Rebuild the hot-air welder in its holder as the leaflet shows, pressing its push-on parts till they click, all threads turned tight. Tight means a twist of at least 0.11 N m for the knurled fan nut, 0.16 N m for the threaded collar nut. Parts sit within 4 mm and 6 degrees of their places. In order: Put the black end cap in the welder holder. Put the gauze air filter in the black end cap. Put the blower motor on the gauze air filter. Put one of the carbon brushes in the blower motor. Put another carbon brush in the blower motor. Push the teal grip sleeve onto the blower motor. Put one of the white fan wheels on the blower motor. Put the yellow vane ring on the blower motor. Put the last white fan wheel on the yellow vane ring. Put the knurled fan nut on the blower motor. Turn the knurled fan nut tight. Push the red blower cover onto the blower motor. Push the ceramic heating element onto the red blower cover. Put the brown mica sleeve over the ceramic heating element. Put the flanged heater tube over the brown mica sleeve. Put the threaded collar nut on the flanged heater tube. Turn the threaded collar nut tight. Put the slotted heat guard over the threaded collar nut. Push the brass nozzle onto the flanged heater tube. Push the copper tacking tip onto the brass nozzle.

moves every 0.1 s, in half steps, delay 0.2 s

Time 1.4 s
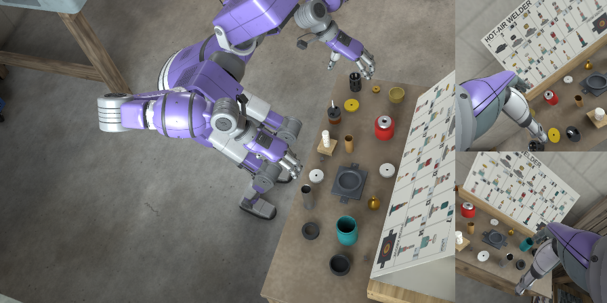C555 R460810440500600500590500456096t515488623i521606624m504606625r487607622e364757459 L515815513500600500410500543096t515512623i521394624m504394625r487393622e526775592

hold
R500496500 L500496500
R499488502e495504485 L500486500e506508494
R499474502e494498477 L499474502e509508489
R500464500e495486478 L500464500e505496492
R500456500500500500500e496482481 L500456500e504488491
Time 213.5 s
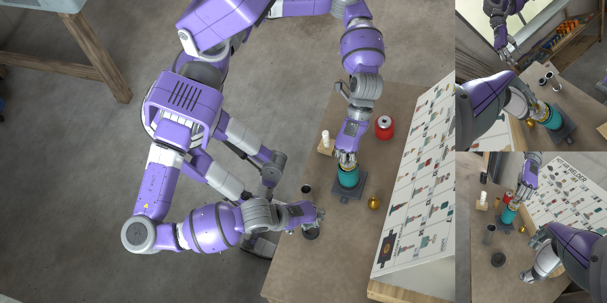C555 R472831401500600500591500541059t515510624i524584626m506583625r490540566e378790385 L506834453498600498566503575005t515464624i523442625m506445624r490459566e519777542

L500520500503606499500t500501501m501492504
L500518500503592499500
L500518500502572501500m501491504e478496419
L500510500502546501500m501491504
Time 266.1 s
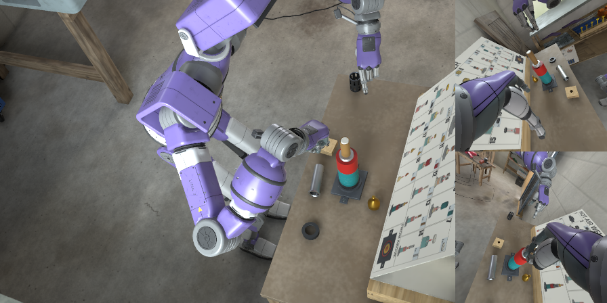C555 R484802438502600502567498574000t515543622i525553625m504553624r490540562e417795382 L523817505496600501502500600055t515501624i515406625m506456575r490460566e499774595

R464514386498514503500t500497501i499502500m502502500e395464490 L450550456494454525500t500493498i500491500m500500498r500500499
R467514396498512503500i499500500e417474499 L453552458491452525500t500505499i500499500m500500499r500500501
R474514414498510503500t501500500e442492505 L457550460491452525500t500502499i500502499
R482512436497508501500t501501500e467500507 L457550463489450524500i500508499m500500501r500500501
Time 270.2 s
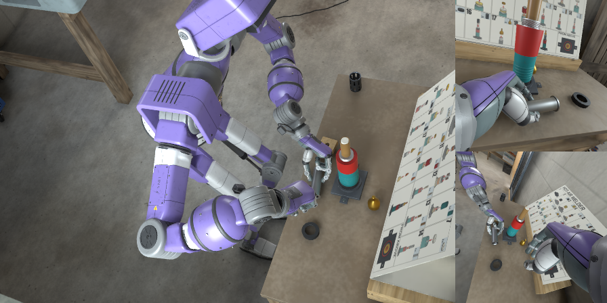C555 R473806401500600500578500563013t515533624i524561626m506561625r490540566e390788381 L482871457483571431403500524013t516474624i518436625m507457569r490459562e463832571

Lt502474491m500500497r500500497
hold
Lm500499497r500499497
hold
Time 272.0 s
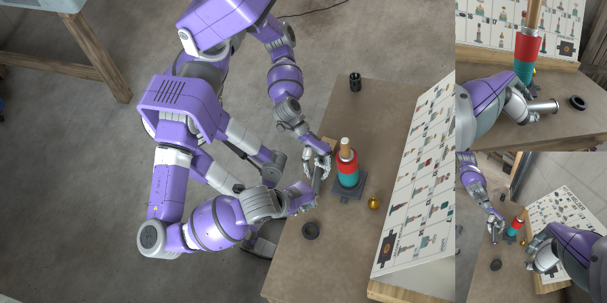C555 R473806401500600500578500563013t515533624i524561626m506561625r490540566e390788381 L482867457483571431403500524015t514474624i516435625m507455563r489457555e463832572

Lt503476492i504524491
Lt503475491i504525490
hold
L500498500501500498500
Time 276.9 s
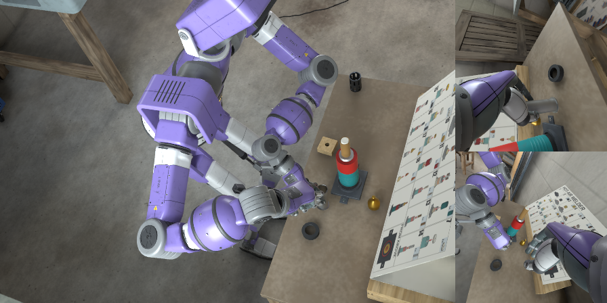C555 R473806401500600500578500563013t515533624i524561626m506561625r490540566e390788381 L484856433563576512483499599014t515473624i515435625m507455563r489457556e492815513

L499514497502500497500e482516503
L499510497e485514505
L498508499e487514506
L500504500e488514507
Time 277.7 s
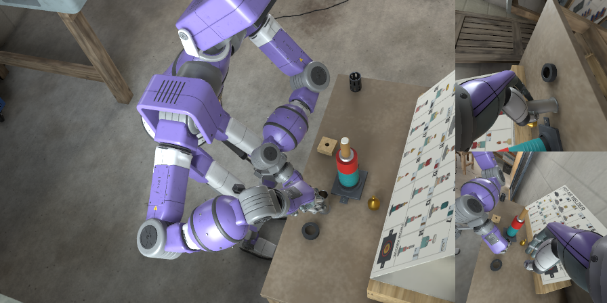C555 R473806401500600500578500563013t515533624i524561626m506561625r490540566e390788381 L484860432566574513483497599014t514473624i515435625m507455563r489457556e485821515

Rt500495500i500505500m500506500 Lt501487497i502513496
Rt500489500i500511500m500512500 Lt501500500i500501500e491508503
Rt500484500i500516500m500516500 Lt500501500i500499500
Rt500482500i500518500m500517500 Lt500501500i500498500
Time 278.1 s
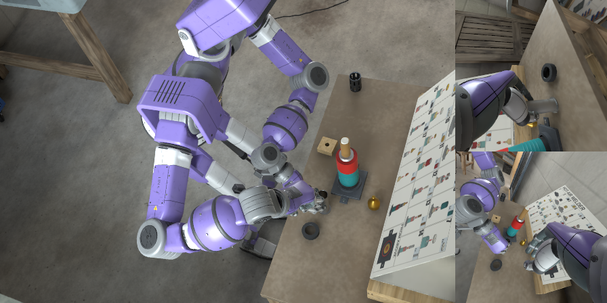C555 R473806401500600500578500563022t515528624i523565626m506566625r490540566e390788381 L484860432566574513483497599015t514475624i515435625m507455563r489457556e485822515

Rm500512500 Lt500501500i500498500
Lt500502500i500497500
Lt500508500i500491500m500501504r500502504
L498498499t501508500m500502507r500501505
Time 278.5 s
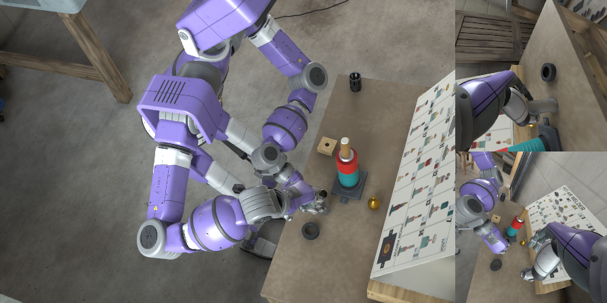C555 R473806401500600500578500563057t515511624i524583626m506583626r490540566e390788381 L484861432566574513483497599019t514477624i515432625m507455563r489457556e484822516

L489488498t501505500m500501508r500501505e484510499
L477476495m500500507r501501505e471518498
L468468494i500499500r501501504e465518492
L468458494m499500503r500501504e475510484
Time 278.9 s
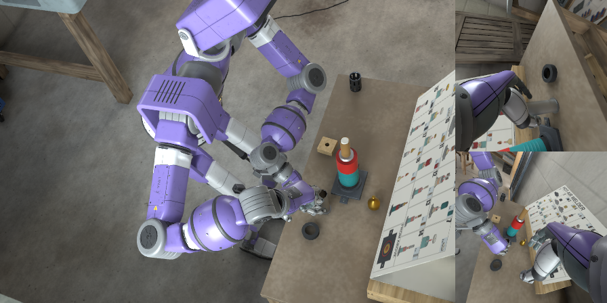C555 R473806401500600500578500563058t515510624i524583626m506583626r490540566e390788381 L482858432566574513483497599029t515484624i515424625m507456571r490458562e481824515

L471440498501498503500e485498476
R501500503 L476424504499494509500e497488472
R504502512 L487410520497490512500e512480477
R508510524 L503410540497488515500e533474490
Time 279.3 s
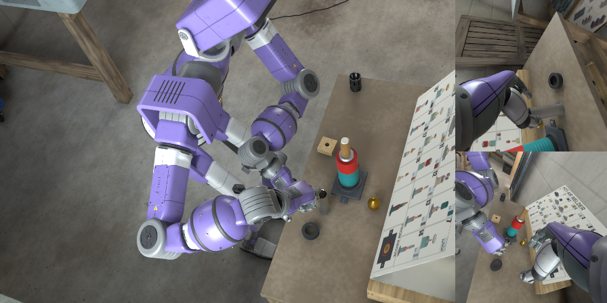C555 R473806401500600500578500563058t515510624i524583626m506583626r490540566e390788381 L475846431563576514482497598029t515484624i515423625m506456574r490459566e478824511

R516532539 L525422564495484518500e565462513
R523558553501500498500 L546438584493482522500e577462543
R527578562 L563460595494482525500e561484575
R527590569501500498500 L571476600493480526500e541504600
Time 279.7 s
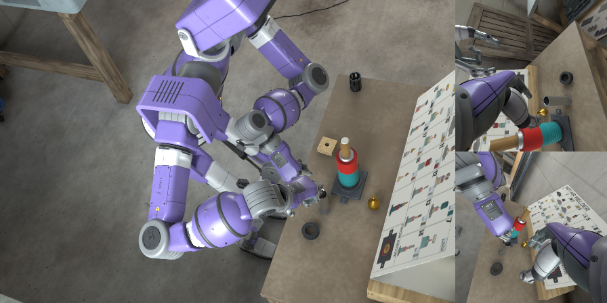C555 R476813409500600500578500563058t515510624i524583626m506583626r490540566e392791382 L479830444551584516472498596029t515484624i515423625m506456574r490459566e489817514

R527592569502500497500 L574490603491478525500
R526590567 L577498599488478526500
R523580557 L578504600488478526500
R517564547499500497500 L578508597488478523500
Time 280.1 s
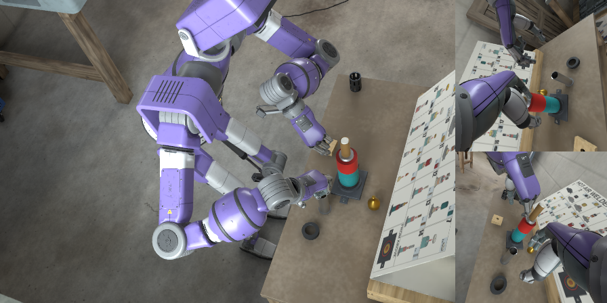C555 R482833424501600501578498563058t515510624i524583626m506583626r490540566e396804387 L494827466531594515459499591029t515484624i515423625m506456574r490459566e495819539

R513548535 L579510599488480523500
R509530523 L575510598487482520500e479472636
R504518512 L575508598486482517500
R502510508 L573508594488484516500
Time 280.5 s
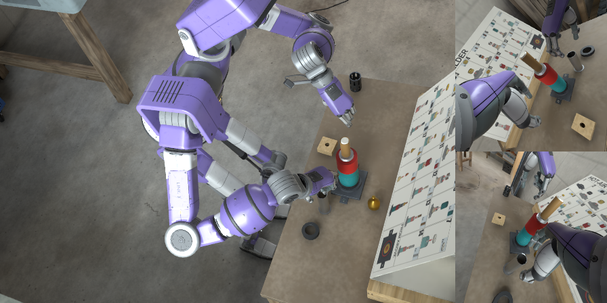C555 R485843432502600501578498563058t515510624i524583626m506583626r490540566e398811392 L510829486512599509446499584029t515484624i515423625m506456574r490459566e492817568

R501504503 L563508583490488512500
L552506567492490509500
L538504548494492506500
L524504530498496503500
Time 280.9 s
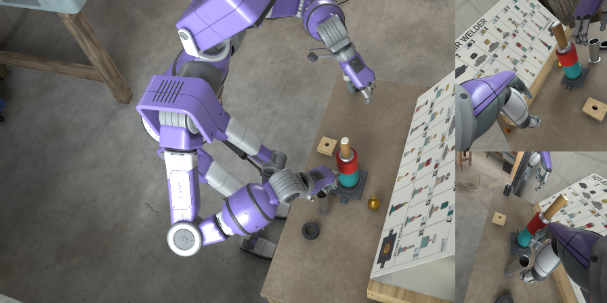C555 R485845433502600501578498563058t515510624i524583626m506583626r490540566e399812393 L523830504502600502438500579029t515484624i515423625m506456574r490459566e486808589

L514504519
L508502510
hold
hold
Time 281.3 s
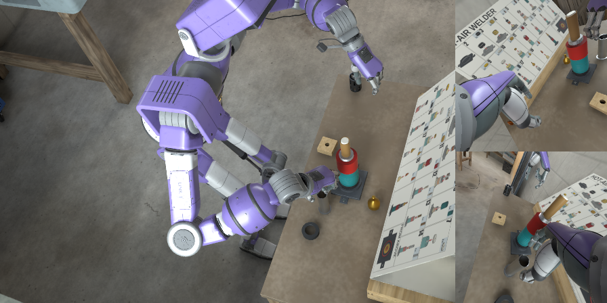C555 R485845433502600501578498563058t515510624i524583626m506583626r490540566e399812393 L527831509500600500437500578029t515484624i515423625m506456574r490459566e484805593

L500500500
hold
R500502500t500504500i500498500m500497500
R499514502t500506500i500496500m500495500
R497528501502500501500i500496500m500495500
R499538502t500505500i500495500m500495500e490516515
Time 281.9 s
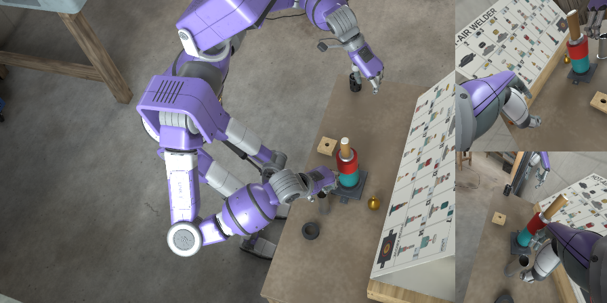C555 R485846433502600501578498563053t515513624i523582626m506581626r490540566e398813393 L527831509500600501437500578029t515484624i515423625m506456574r490459566e484805593

R500540500t500504500i500495500m500495500
R500530500t500504500i500495500m500495500
R502516501t500504500i500494500m500495500
Rt500504500i500494500m500494500
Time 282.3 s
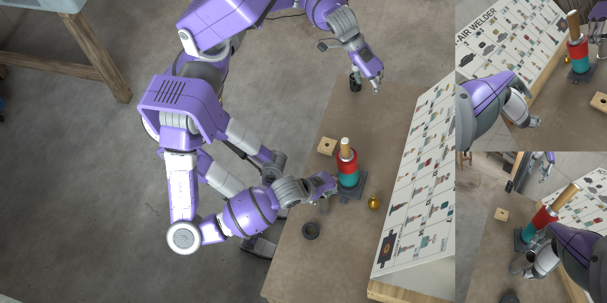C555 R485853433502600502578498563042t515518624i523576626m506575626r490540566e397815396 L527831509500600501437500578029t515484624i515423625m506456574r490459566e484805593

R500502500t500504500i500494500m500495500
Rt500504500i500494500m500494500
Rt500504500i500494500m500494500
Rt500504500i500494500m500494500
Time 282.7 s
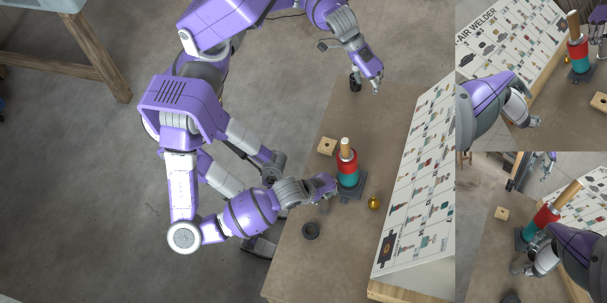C555 R485854433502600502578498563030t515523624i523568626m506568626r490540566e397816396 L527831509500600501437500578029t515484624i515423625m506456574r490459566e484805593

Rt500504500i500493500m500494500
Rt500504499i500496499m500497499
Rt501516496i499493497m500493496r500500498
Rt503527491i498489495m500489494r500500497
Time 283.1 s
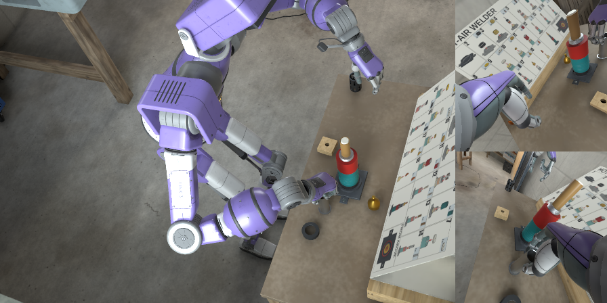C555 R485854433502600502578497563025t515524625i524563626m506563626r490540566e397816396 L527831509500600501437500578029t515484624i515423625m506456574r490459566e484805593

Rt503530490i498487495m500487494
Ri498486495r500500497
Rr500500497
Rm499486494
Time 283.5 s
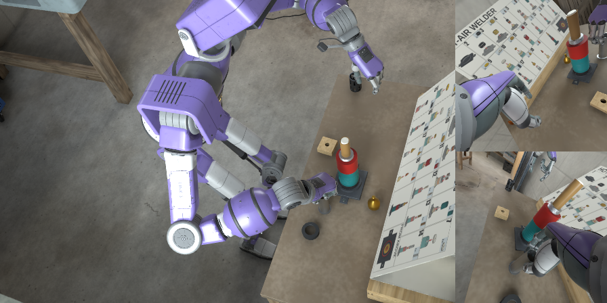C555 R485854433502600502578498563022t515526624i524563625m507563625r490540563e397816396 L527831509500600501437500578029t515484624i515423625m506456574r490459566e484805593

Rr500500497
R500496500
R500482500r500501497
R500464500
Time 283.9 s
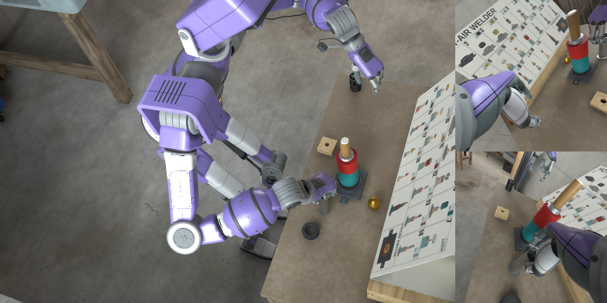C555 R485854433502600502578498563022t515526624i525563625m507563625r490540559e397815396 L527831509500600501437500578029t515484624i515423625m506456574r490459566e484805593

R500436500
R502414501t503528490r500501498
R503394502
R502386504
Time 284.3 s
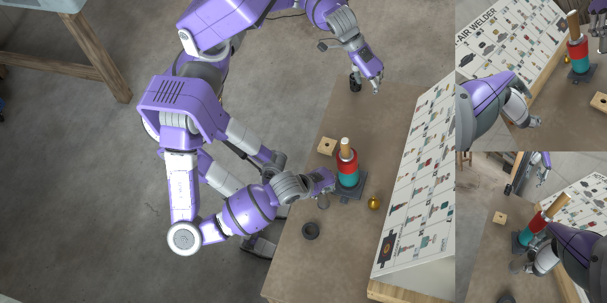C555 R485841433502600502578497563022t515526624i525563625m507563625r490541557e400812393 L527831509500600501437500578029t515484624i515423625m506456574r490459566e484805593

R504384505r500501499
R507382507
R512380510
R516382515
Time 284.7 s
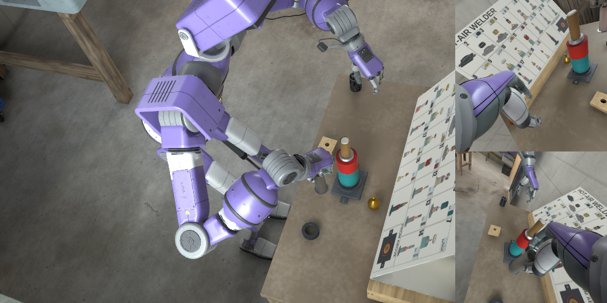C555 R486816434502600501578498563022t515526624i525563625m507563625r490543556e411805387 L527831509500600501437500577029t515484624i515423625m506456574r490459566e484805593

R523388520e601460498
R530402527
R538428537
R547456545e576464518
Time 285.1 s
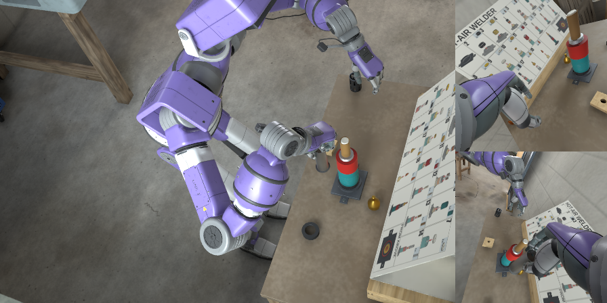C555 R491792438502600502578498563022t515526624i525563625m507563625r490543555e432795386 L527831509500600501437500577029t515484624i515423625m506456574r490459566e484805593

R551480550e560468517
R551492547e553480522
R542498539
R528498527
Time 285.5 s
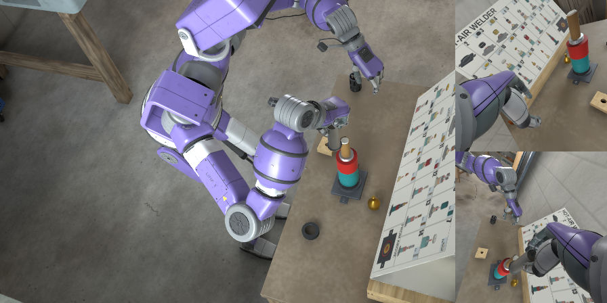C555 R502786448501600501578498563022t515526624i525563625m507563625r490543555e447789391 L527831509500600501437500578029t515484624i515423625m506456574r490459566e484805593

R515498514t504528490
R507498507
R505500503501500498500
hold
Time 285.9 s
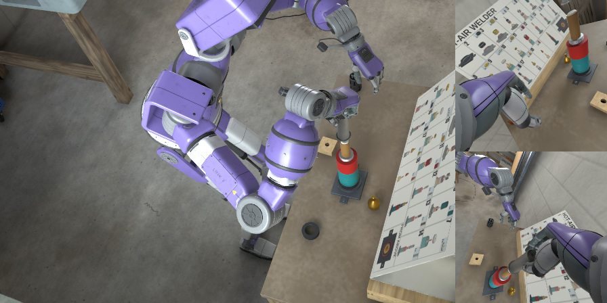C555 R506786452502600502578498563022t516526624i525563625m507563625r490543555e452788394 L527831509500600501437500578029t515484624i515423625m506456574r490459566e484805593

hold
R498500499
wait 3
R499514502496500502500
R499530502495500504500
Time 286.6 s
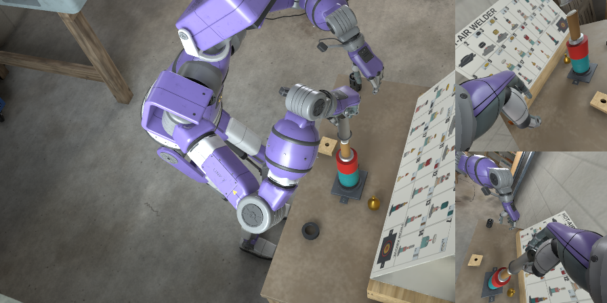C555 R506786452502600502577497563022t516526624i525563625m507563625r490543555e452788394 L527831509500600501437500578029t515484624i515423625m506456574r490459566e484805593

R499532502496500502500
R500522500497500501500
R499516502
R499512502
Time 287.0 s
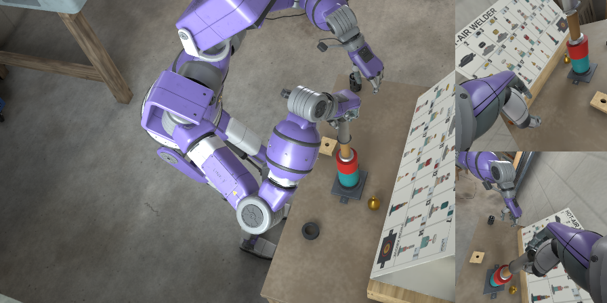C555 R506791453500600499578500563022t516526624i525563625m507563625r490543555e451791394 L527831509500600501437500578029t515484624i515423625m506456574r490459566e484805593

R500508500
hold
hold
hold
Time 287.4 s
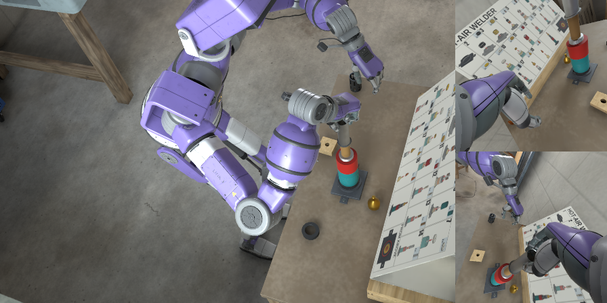C555 R506794453500600499577501563022t516526624i525563625m507563625r490543555e450792394 L527831509500600501437500578029t515484624i515423625m506456574r490459566e484805593

R500512500
R500526500
R500542500
R500550500
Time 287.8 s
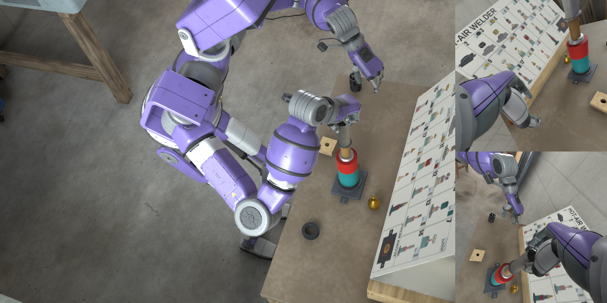C555 R506797453500600499578501563022t516526624i525563625m507563625r490543555e448794394 L527831509500600501437500578029t515484624i515423625m506456574r490459566e484805593

R500552500
R500544500
R500530500
R500518500
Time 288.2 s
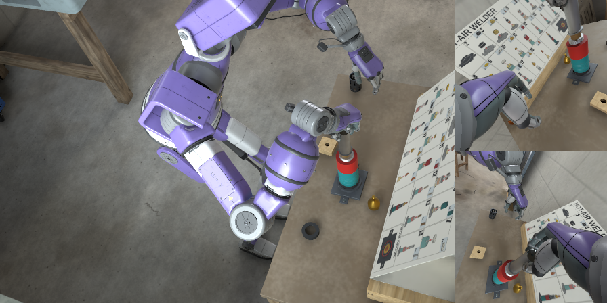C555 R506807453500600499578501563022t516526624i525563625m507563625r490543555e443799394 L527831509500600501437500578029t515484624i515423625m506456574r490459566e484805593

R499508502
hold
hold
hold
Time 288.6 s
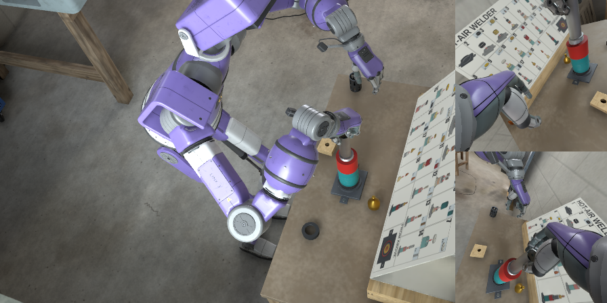C555 R506810453500600499577501563022t516526624i525563625m507563625r490543555e442800394 L527831509500600501437500578029t515484624i515423625m506456574r490459566e484805593

Rt501515496i498493498m499493498 L499490487494500506500t500506500i500494500
Rt501500500i500499500m500499500 L497484472490502512500t500512500i500488500
R501500498t500499500i500501500m500501500 L495490452481504521500t500517500i500483500
Rt500499500i500501500m501502500 L494500439475506531500t500515500i500486500
Rt500499500i500502500m500502500 L494508432470506540500
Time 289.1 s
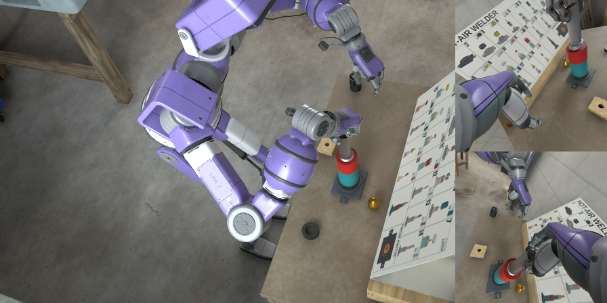C555 R506810453500600499578501563024t516525624i525564625m506564626r490543555e442800394 L526829505494600495438500578041t515491624i515415625m506456574r490459566e486807589

R500498500t500498500i500503500m500503500 L495512430466506542500t500504500
R500484500t500493500i500510500m500509500r500499504 L494516435466508542500
R499468502t499489500i499514500m500514500r500497506 L495518437467508543500
R499462502t499485500i499517500m500517500r500497507 L495520437469506544500
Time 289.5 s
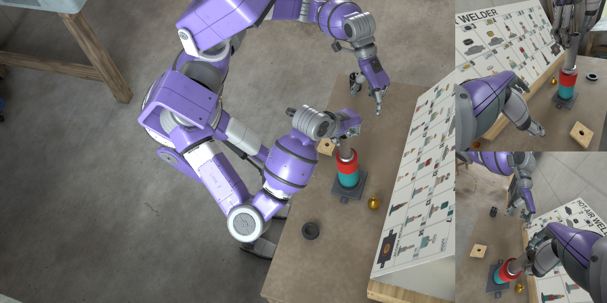C555 R506809453500600499578501563029t516523624i525567626m507567626r490543555e443800394 L524830489464590474442500581059t515504624i515404625m506456574r490459566e488815577

R500468500t499484500i499517500m500517500r500499506 L493522436469506544500
R500492500t500483500i500517500m500517500r500500504 L491524432468506546500
R500514500t500482499i500517499m500518499r500501503 L488526430471506545500
R500520500t500485498i500515498m500517499r500500502 L482526429476506541500
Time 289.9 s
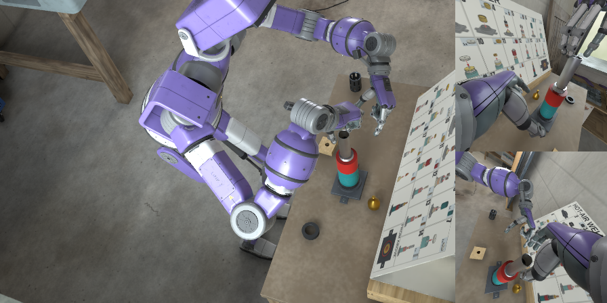C555 R506802453500600499578500563067t515506625i524588626m507587626r490540564e446797394 L522833475436565459446501584059t515504624i515404625m506456574r490459566e488822563

R501512498i500510499 L475524432481504533500
R500506500 L461526442487502520500
L450526459495500508500
L455520474
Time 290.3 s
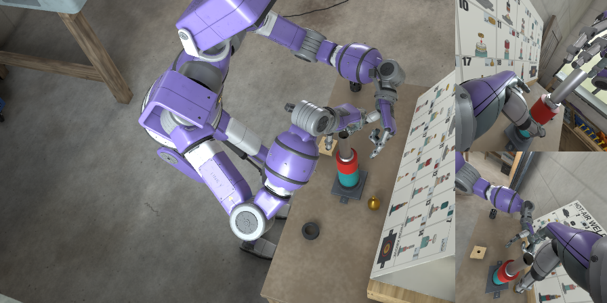C555 R506806453500600499578501563096t515489623i524606624m507606625r490540566e444798394 L516838459419536453450500586059t515504624i515404625m506456574r490459566e485827549

L470514483
L483508489
L490504494
hold
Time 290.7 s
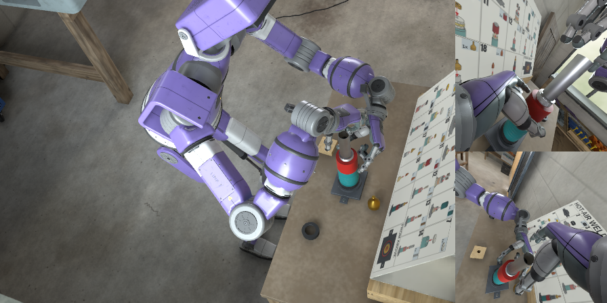C555 R506806453500600499578501563096t515488623i524606624m507607625r490540566e444798394 L508842454419534452450501586059t515504624i515404625m506456574r490459566e481830548

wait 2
Lm501500501
hold
Ri499500500m499497501
Ri496500500m498481498
Ri494500500m498452484 Lm500500501
